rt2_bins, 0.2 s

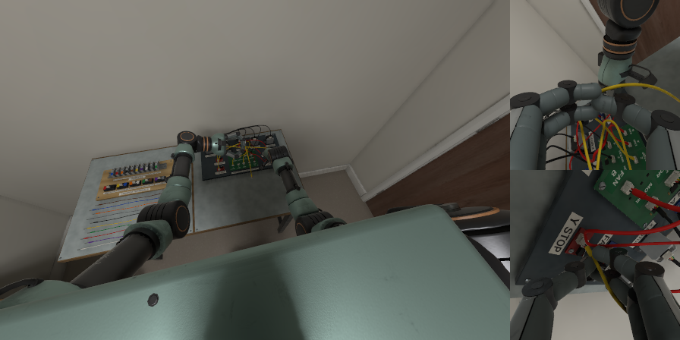R 618 -203 62, 56 -4 -82, 67 61 43, 0, tips 0 -7 145, 12 5 147, -12 1 146. L 584 -77 232, 0 -95 -31, -77 20 -61, 0, tips 0 6 130, 12 -3 130, -12 -3 131. Base. Camera 120 -15 812, 50 -11 -86, -22 -98 0

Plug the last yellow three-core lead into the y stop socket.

0 128 128 128 128 128 128 255 128 128 128 128 128 128 128 128 128 128 128 128 128 128 128 255 128 128 128 128 128 128 128 128 128 128 128 128
